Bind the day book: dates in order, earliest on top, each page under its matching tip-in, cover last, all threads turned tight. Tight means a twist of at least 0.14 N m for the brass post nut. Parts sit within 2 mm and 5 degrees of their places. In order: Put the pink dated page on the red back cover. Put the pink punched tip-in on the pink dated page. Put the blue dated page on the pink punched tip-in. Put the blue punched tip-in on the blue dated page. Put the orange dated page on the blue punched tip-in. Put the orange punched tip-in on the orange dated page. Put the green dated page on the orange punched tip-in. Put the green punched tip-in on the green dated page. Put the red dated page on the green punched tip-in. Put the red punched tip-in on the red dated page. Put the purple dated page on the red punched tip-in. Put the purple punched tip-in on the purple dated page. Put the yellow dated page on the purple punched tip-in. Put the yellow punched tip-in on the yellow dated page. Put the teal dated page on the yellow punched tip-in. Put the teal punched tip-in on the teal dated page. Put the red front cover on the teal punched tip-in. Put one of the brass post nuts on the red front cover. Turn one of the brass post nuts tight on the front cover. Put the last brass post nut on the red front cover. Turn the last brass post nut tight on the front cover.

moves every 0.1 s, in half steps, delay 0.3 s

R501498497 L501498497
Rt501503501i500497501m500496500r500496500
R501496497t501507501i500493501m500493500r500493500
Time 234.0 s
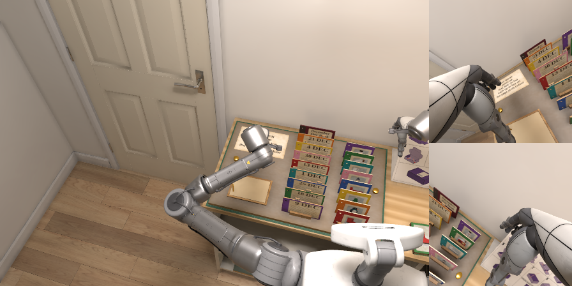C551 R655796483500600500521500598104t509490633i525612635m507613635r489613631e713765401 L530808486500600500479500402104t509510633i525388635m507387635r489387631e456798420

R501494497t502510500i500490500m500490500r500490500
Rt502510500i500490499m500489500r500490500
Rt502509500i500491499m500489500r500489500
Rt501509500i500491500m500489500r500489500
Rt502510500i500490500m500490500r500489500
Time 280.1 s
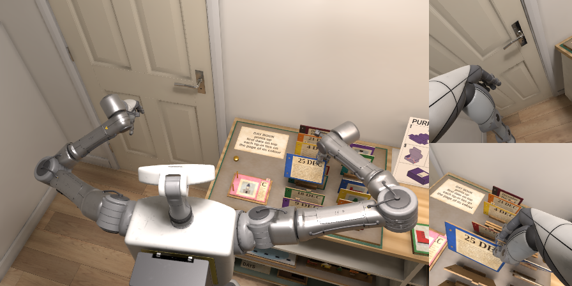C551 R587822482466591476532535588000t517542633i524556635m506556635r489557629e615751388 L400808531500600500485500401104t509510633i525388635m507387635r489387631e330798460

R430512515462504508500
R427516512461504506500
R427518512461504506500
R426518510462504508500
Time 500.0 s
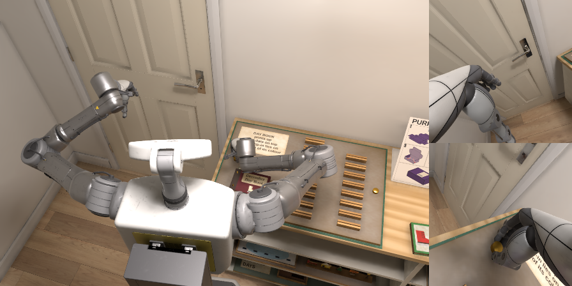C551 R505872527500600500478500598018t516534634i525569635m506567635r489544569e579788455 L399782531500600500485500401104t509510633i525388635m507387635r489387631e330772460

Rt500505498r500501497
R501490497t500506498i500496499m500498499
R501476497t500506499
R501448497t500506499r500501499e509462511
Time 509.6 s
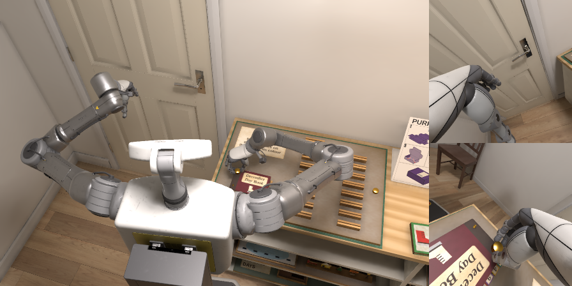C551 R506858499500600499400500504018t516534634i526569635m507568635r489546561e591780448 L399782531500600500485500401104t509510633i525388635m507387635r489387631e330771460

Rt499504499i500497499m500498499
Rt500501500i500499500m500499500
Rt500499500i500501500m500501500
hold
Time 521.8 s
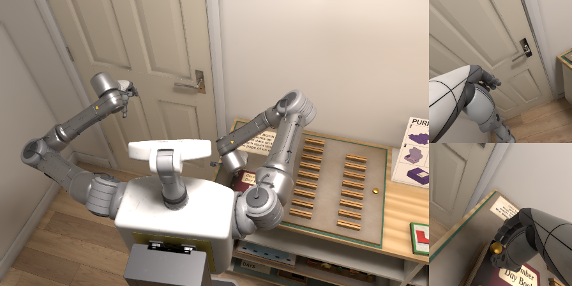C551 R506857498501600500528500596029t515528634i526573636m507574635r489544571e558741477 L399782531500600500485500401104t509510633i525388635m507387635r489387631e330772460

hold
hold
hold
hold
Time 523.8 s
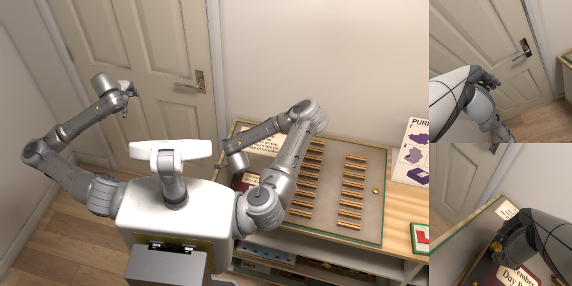C551 R506858498500600500525500597017t516533634i526568635m507566634r489544565e565750474 L399782531500600500485500401104t509510633i525388635m507387635r489387631e330772460

R500498500500612500500t501516495
R500498500499612498500t501516495r500501499e454536509
R500500500499610498500t501517495e459512511
R501498502502610499500t501517495e469504509
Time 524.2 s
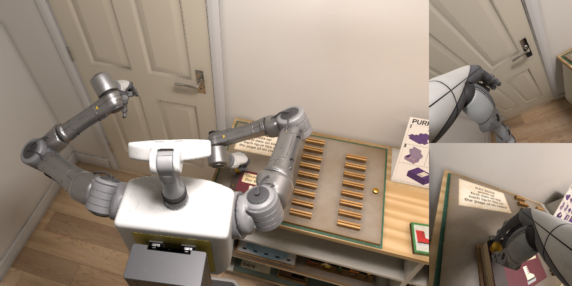C551 R506858498499600500582500558017t516534634i526568635m506565634r489545562e556763477 L399782531500600500485500401104t509510633i525388635m507387635r489387631e330772460

R501498502502612499500t501516495
R503498503501612502500t500516495
R503500503501612502500t500516495
R505500502501612502500t500516495
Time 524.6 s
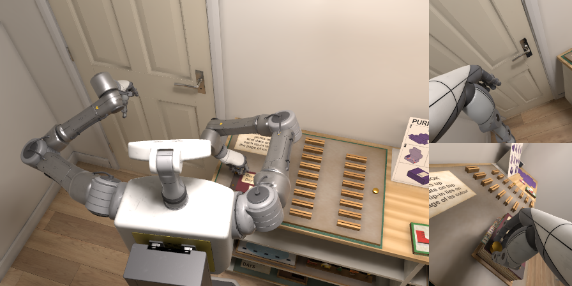C551 R505858498500600500596500473016t516534634i526568635m506565634r489546561e548768479 L399782531500600500485500401104t509510633i525388635m507387635r489387631e330772460

R505498502501612502500t500516495
R505500502501612502500t500516495
R506500499501612502500t500516495
R506498499503612501500t500515495
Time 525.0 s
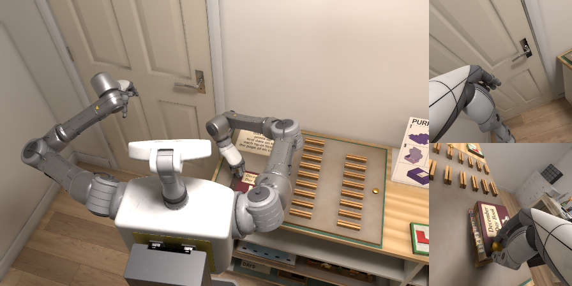C551 R505858498500600500548500412016t516534634i526568635m506565634r489546561e552776475 L399782531500600500485500401104t509510633i525388635m507387635r489387631e330772460

R506498499503612501500t500516495e576536443
R506500499501614502500t500516495
R506500499501614502500t499515495
R506498499501614502500t499515495
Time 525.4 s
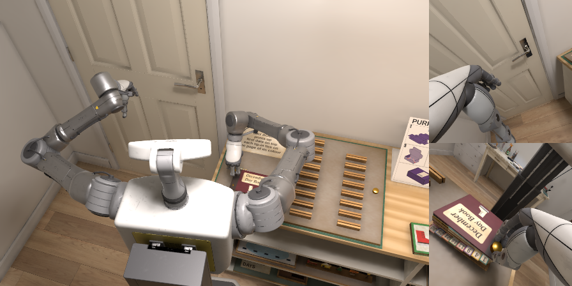C551 R505858499501600500470500404016t516534634i526568635m506565634r489546561e565783467 L399782531500600500485500401104t509510633i525388635m507387635r489387631e330772460

R507498497503612501500t499515495
R506498498503606503500t499515495
R505498496502568504500t499515495
R503498497502528504500t499514495
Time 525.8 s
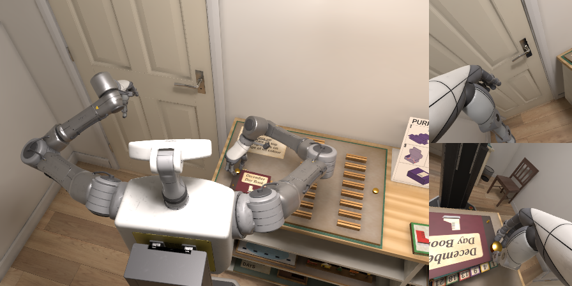C551 R505858499501600500411501455016t516534634i526568635m506565634r489546561e581788454 L399782531500600500485500401104t509510633i525388635m507387635r489387631e330772460

Rt499514495m500495497
Rt498514496
Rt499511497i499492498m500496498
Rt500504499i500497499m500499500
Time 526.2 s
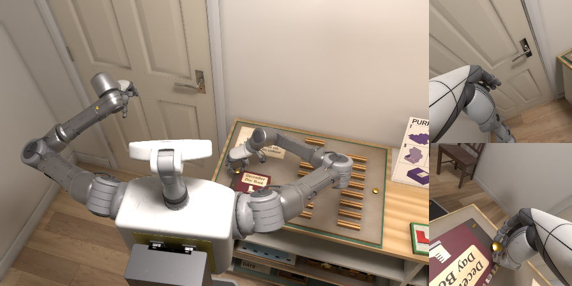C551 R506858499500600500400500504016t516535634i526569636m506566634r489546561e591787445 L399782531500600500485500401104t509510633i525388635m507387635r489387631e330772460

Rt500499500i500501500m500500501
Rm500501500
Rt500499500i499501500m500501500
Rt500499500m500501500
Rt500497500i500503500m500503500
Ri500504500m500504500
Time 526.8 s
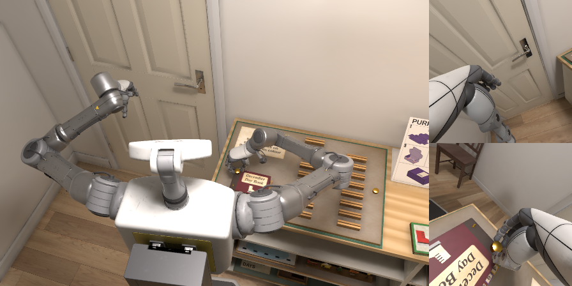C551 R506858499500600500400500504020t516533634i526571636m506567634r489546561e591787444 L399782531500600500485500401104t509510633i525388635m507387635r489387631e330772460

hold
Rt500498500i500501500m500503500r500499503
R501498497500498500500r500498506
R501496497500484500500t500498501i500499500m501502501r500497507
R499494498500464500500r500499506
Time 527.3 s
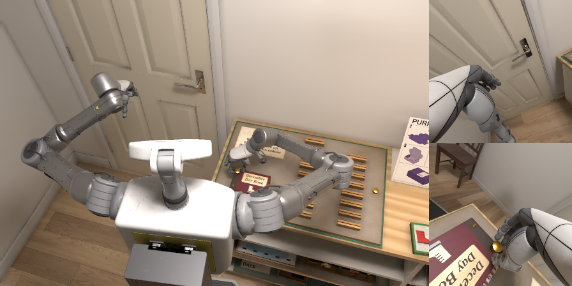C551 R506858499500600500400500504027t515530634i526575636m506571634r489546561e591787444 L399782531500600500485500401104t509510633i525388635m507387635r489387631e330772460

R498494501500432500500r500500505
R498496501501402497500
R497494499501386497500
R497494497499384498500
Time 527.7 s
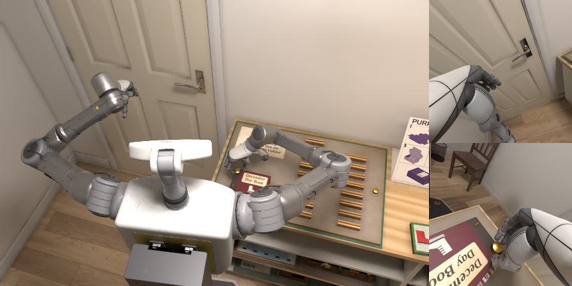C551 R506857499500600500401500486030t515528635i526574636m507574635r489543569e589788446 L399781531500600500485500401104t509510633i525388635m507387635r489387631e330772460

R497496497499384498500
R498496496499384498500
R500496496499384498500
R500498496501382497500
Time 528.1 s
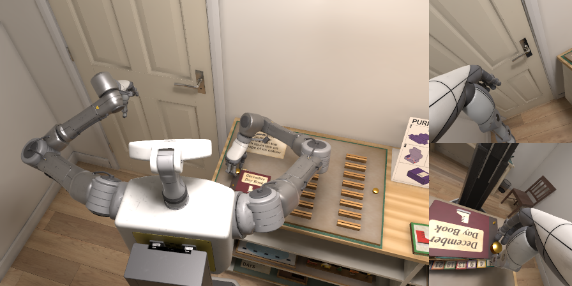C551 R505857499499600501441500420030t515528635i526574636m507574635r489544571e575786460 L399782531500600500485500401104t509510633i525388635m507387635r489387631e330772460

R500498496500382496500
R498498496500384496500e435446541
R501498497501384497500
R503498497501384497500
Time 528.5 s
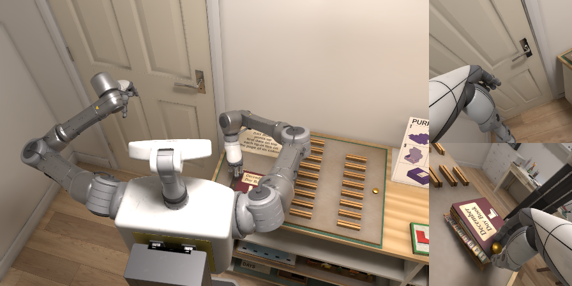C551 R505857499499600501520501402030t515528635i526574636m507574635r489544571e559780471 L399782531500600500485500401104t509510633i525388635m507387635r489387631e330771460

R505498496501384497500
R505498496501384497500
R503496497500384500500
R503496497500384500500
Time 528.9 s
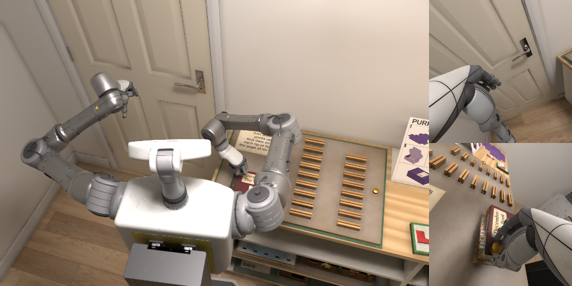C551 R505857498500600500586500449030t515528635i526574636m507574635r489544571e549770478 L399782531500600500485500401104t509510633i525388635m507387635r489387631e330772460

R504498498500386500500e508440503
R503498497501386497500
R504496498502386499500
R503498497500386500500
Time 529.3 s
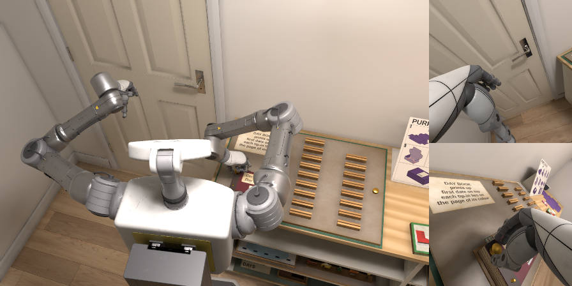C551 R505857498500600500595500530030t515528635i526574636m507574635r489544571e549758480 L399782531500600500485500401104t509510633i525388635m507387635r489387631e330772460

R504498498500386500500e554454479
R504498498500386500500
R504498498500386500500
R504498498498392501500e567468464
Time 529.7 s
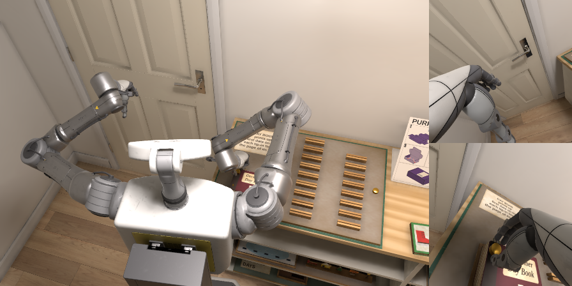C551 R506857498501600500542500591030t515528635i526574636m507574635r489544571e553746479 L399782531500600500485500401104t509510633i525388635m507387635r489387631e330772460

R504496498499432503500
R504498500502474504500
hold
hold
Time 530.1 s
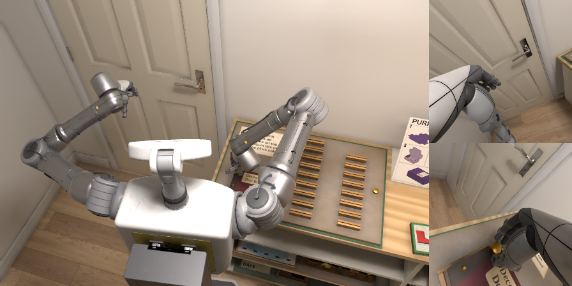C551 R506857498502600500465501594030t515528635i526574636m507574635r489544571e565737473 L399782531500600500485500401104t509510633i525388635m507387635r489387631e330772460

hold
hold
Rt501505500i500495500m500496500e506508498
R501502497t501506500i500493500m500495500e511516495
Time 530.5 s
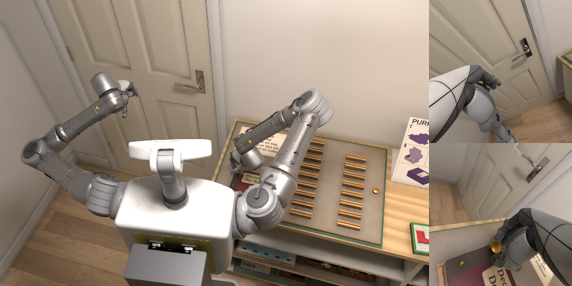C551 R506857499500600501461499592030t515528635i526574636m507574635r489544571e568737471 L399782531500600500485500401104t509510633i525388635m507387635r489387631e330772460

R501504497t501506500i500493500m500495500e513518494
R501504497t500502500i499498500m500499500e513516494
Rt501507498i499496498m500498499r500500499
R501500497500502500500t501514495i498493497m500495497r500500497
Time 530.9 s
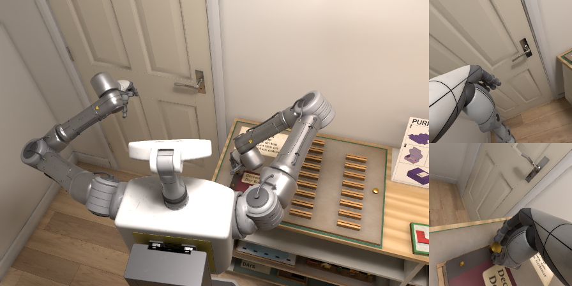C551 R506857499500600501461499592021t515532635i526569636m507570635r489544571e570738471 L399782531500600500485500401104t509510633i525388635m507387635r489387631e330772460

R501500497500512500500t502517494i499491497m499494497
R501500497500524500500t501516495i499490497r500500497
R501498497500544500500t501516495m500496499r500500497
R499498498500562500500t501516495i498489497r500500497
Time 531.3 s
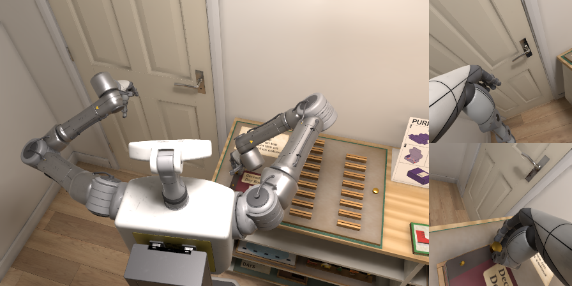C551 R506858498500600501462500593017t516534634i526569635m507566634r489544569e572740470 L399782531500600500485500401104t509510633i525388635m507387635r489387631e330772460

R499500498500584500500t501516495r500500497e460544524
R499500498500602500500t501516495r500501497e444548531
R497500499502610499500t501517495r500501497
R497500499502612499500t501517495m500498500r500501497
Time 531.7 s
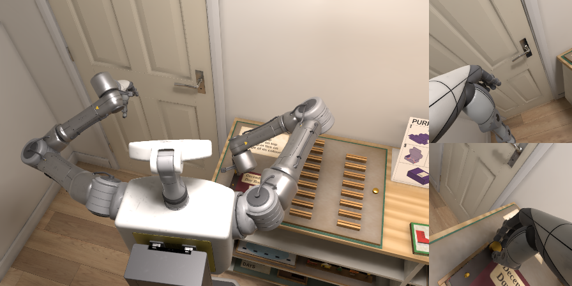C551 R506858498500600500497500600016t516534634i527568635m507565633r489544565e571745471 L399782531500600500485500401104t509510633i525388635m507387635r489387631e330772460

R497498499500612500500t501517495
R499500498500612500500t501517494i498491497r500501498
R500500500500612500500t501517494m500498499
R500500500500612500500t501517495r499501499e452534510
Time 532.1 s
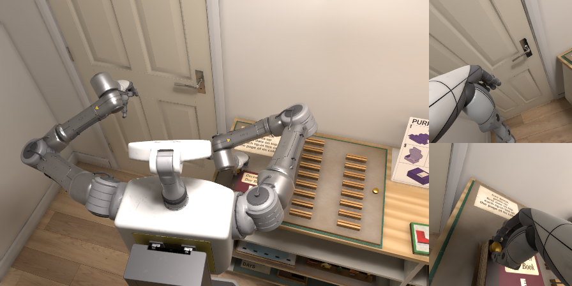C551 R506858498500600500568500573016t516534634i526568635m507564634r489545562e560757476 L399782531500600500485500401104t509510633i525388635m507387635r489387631e330772460

R500500500500612500500t501517495e452504514
R501498502502612499500t501517495e465502511
R502500504500614500500t501517495
R503500503500614500500t501517495i498490497
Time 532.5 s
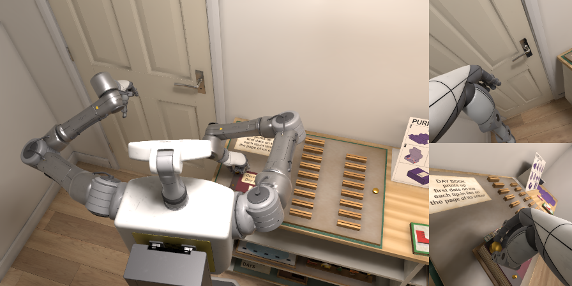C551 R505858498500600500600500502016t516534634i526568635m507565634r489546560e552768477 L399782531500600500485500401104t509510633i525388635m507387635r489387631e330772460

R505500502500612500500t501516495
R505500502500612500500t500516495
R505500502501612502500t500517495
R504500500501612502500t500517495
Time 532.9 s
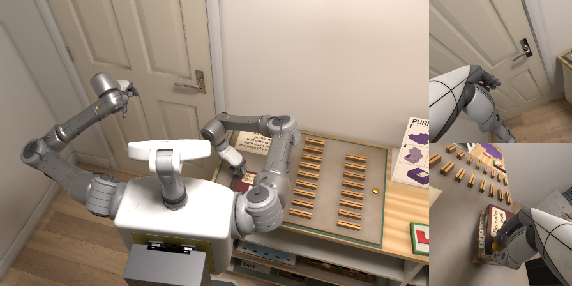C551 R505858498500600500571500430016t516534634i526568635m507565634r488546560e549772478 L399782531500600500485500401104t509510633i525388635m507387635r489387631e330772460

R506500499501612502500t500516495
R506500499500612500500t500516495
R506500499500614500500t500516495e576542439
R507500497501614502500t500516495
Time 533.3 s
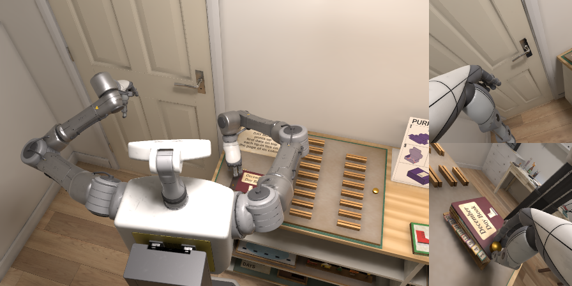C551 R504858499500600500500500400016t516534634i526568636m507565634r488546560e557780472 L399782531500600500485500401104t509510633i525388635m507387635r489387631e330772460

R507500497503612501500t500516495
R507500497503612501500t500516495
R505500496501612502500t500516495
R505500496502606504500t500516495
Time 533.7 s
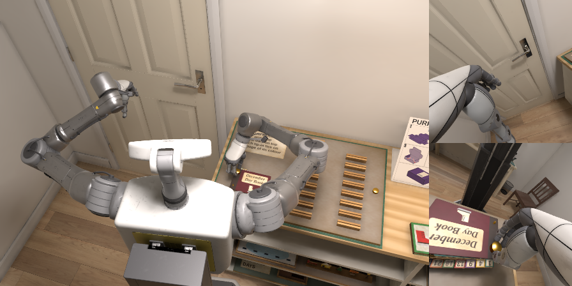C551 R505858499501600500428501431016t516535634i526568636m507566634r488546560e573787461 L399782531500600500485500401104t509510633i525388635m507387635r489387631e330772460

R503500497502568504500t500516495
R503498497502528504500t500516495
Rt500515495
Rt499515495
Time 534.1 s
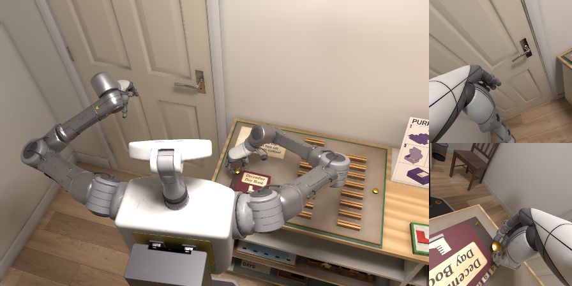C551 R506858499501600500400501499016t516535634i526569636m507566634r488546560e588788447 L399782531500600500485500401104t509510633i525388635m507387635r489387631e330772460

Rt500511497i498491498m500497499
R501498497500500500500t500504499i499497499m500499500
Rt500499500i500501500m500501500
hold
Rt500499500i500501500m500501500
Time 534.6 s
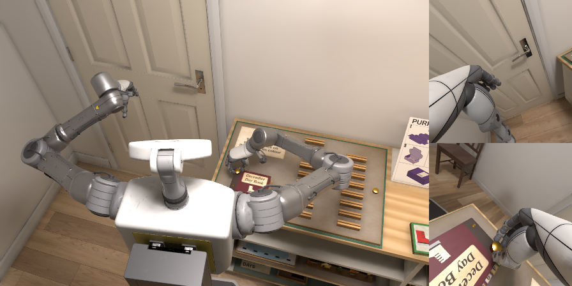C551 R506858499500600500400500504016t516535634i526569636m507566634r488546560e591788444 L399782531500600500485500401104t509510633i525388635m507387635r489387631e330772460

Rm500501500
Rt500497500i500503500m500503500
Rt499495499i500504499m500506500r500499503
Rt499496500i499503500m500507501r500499506
Ri499501500m500503501r500499507
R501498497500498500500r501499506
R499496498500484500500t500499500i500499500r501499505
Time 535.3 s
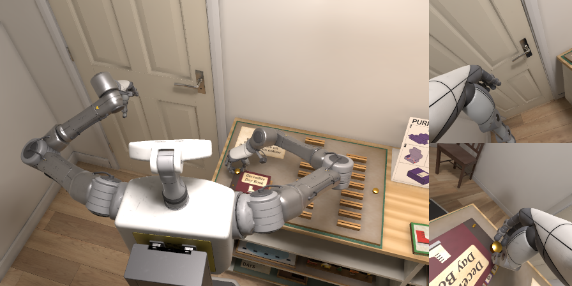C551 R506858499500600500400500504025t515531634i526573636m507570634r488546561e591788444 L399782531500600500485500401104t509510633i525388635m507387635r489387631e330772460

R499496498500466500500
R499496498500432500500r500499502
R499496498500402500500
R497494499502386499500r500500501
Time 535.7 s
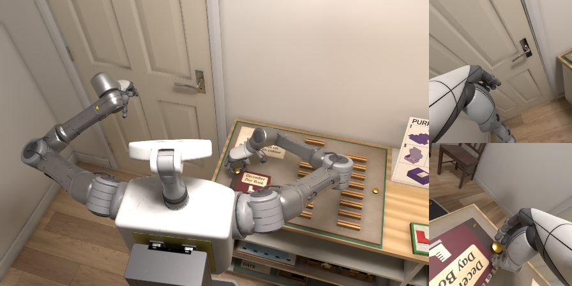C551 R506858499500600500400500500030t515528634i526574636m507574635r489544569e590788445 L399782531500600500485500401104t509510633i525388635m507387635r489387631e330772460

R497496497501384497500
R497496497498384496500
R497496497498384496500
R498496496499382498500
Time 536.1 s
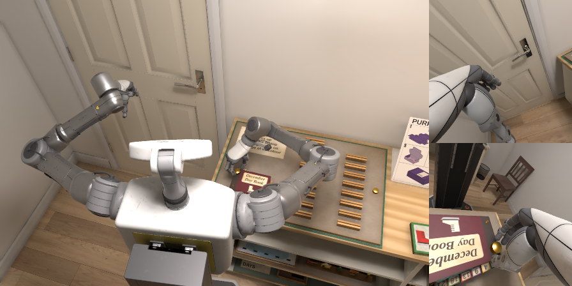C551 R506857499499600501419500442030t515527634i526574636m507573635r489543571e579788456 L400782531500600500485500401104t509510633i525388635m507387635r489387631e330772460

R500498496501382497500
R502498495501384497500
R500498496501384497500e438442542
R503498497500384496500
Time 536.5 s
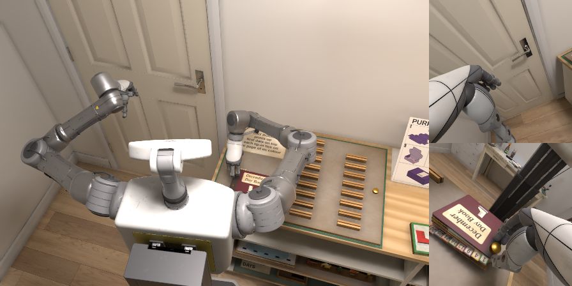C551 R505857499499600500489500401030t515527634i526574636m507573635r489544571e562782469 L399782531500600500485500401104t509510633i525388635m507387635r489387631e330771460

R503498497501382497500
R502498495501384497500
R505498496501384497500
R505498496501384497500
